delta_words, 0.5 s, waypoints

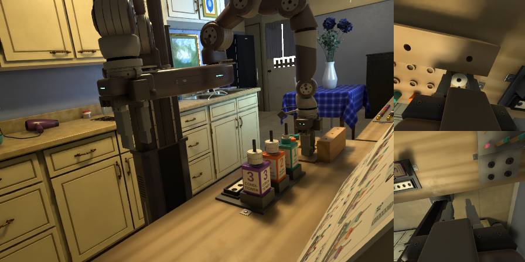R -133 118 485, 0 100 1, -68 1 -74, 30. L 364 321 873, 1 100 0, -67 0 -74, 35. Base. Camera 347, -3 23 97, 99 11 0

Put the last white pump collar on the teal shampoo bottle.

R right 0 L left 75 up 141 near 88 tipaway 0 close 3 B500500500
